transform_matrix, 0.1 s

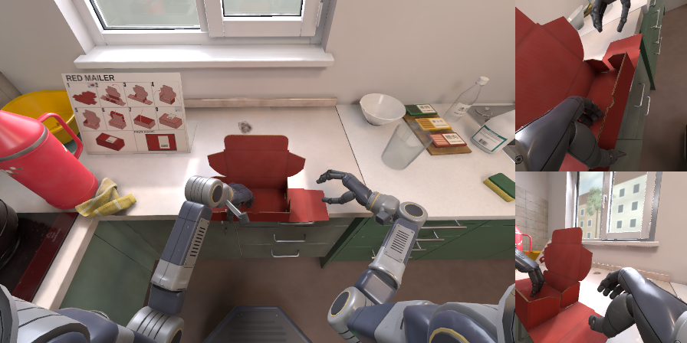R 495 -214 869, 22 75 -63, 82 21 53, 44, tips 15 17 124, 21 77 126, 4 76 125, -12 77 122, -27 79 109. L 443 58 822, -6 11 -99, -75 66 12, 64, tips 17 -7 124, 20 -86 125, 4 -84 125, -12 -80 121, -27 -82 109. Base. Head 0 52. Camera 105 -1 1467, 62 0 -79, 0 -100 0
right matrix: -0.530 0.820 0.215 0.495 0.632 0.213 0.745 -0.214 0.565 0.531 -0.631 0.869; gripper: 0.044; thumb: 0.015 0.017 0.124; index: 0.021 0.077 0.126; middle: 0.004 0.076 0.125; ring: -0.012 0.077 0.122; little: -0.027 0.079 0.109
left matrix: -0.663 -0.746 -0.062 0.443 -0.747 0.655 0.108 0.058 -0.040 0.118 -0.992 0.822; gripper: 0.064; thumb: 0.017 -0.007 0.124; index: 0.020 -0.086 0.125; middle: 0.004 -0.084 0.125; ring: -0.012 -0.080 0.121; little: -0.027 -0.082 0.109
base: 0.000 0.000 0.000
head: -0.001 0.908

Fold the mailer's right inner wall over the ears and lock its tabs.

right matrix: -0.628 0.729 0.272 0.481 0.641 0.287 0.712 -0.226 0.441 0.621 -0.648 0.865; gripper: 0.045; index: 0.021 0.077 0.125; middle: 0.004 0.077 0.125
left matrix: -0.665 -0.740 -0.097 0.439 -0.746 0.652 0.135 0.060 -0.037 0.162 -0.986 0.810; gripper: 0.061; thumb: 0.016 -0.009 0.125; index: 0.021 -0.086 0.125; middle: 0.004 -0.083 0.125
